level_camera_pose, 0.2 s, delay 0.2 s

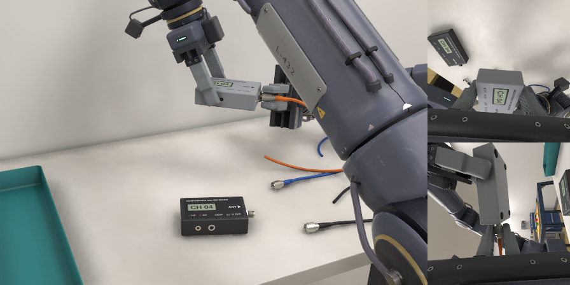R 98 301 814, -46 -29 -84, -7 95 -29, 14. L 11 296 830, 41 91 -9, 22 0 97, 65. Camera 1263, 1 43 90, 100 -2 0
R525575454454471416493595471014 L503574458541591491522500597065

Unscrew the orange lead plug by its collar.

R525575454454484413496599484000 L503574458541591491522500597055
